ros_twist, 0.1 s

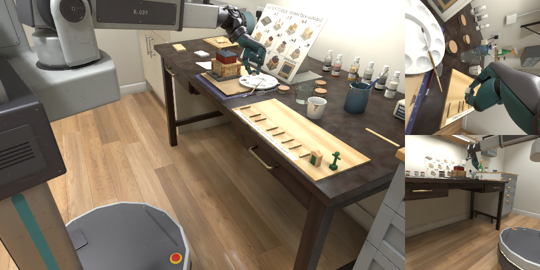R 660 -94 876, -45 -40 -80, 66 -75 0, 0, tips 15 34 122, 16 61 122, 7 32 74, -8 29 67, -17 31 59. Base. Camera -150 -777 1267, 53 65 -54, 77 -64 -2

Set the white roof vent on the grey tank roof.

twist: {linear: {x: 0.095, y: 0.269, z: 0.054}, angular: {x: -0.01, y: -0.01, z: 0.65}}
gripper: {position: 0.000}
thumb: {thumb_x: 0.000, thumb_y: 0.000, thumb_z: 0.000}
index: {index_x: 0.000, index_y: 0.000, index_z: 0.000}
middle: {middle_x: 0.000, middle_y: 0.000, middle_z: 0.000}
ring: {ring_x: 0.000, ring_y: 0.000, ring_z: 0.000}
little: {little_x: 0.000, little_y: 0.000, little_z: 0.000}
cmd_vel: {linear: {x: 0.000, y: 0.000}, angular: {z: 0.00}}
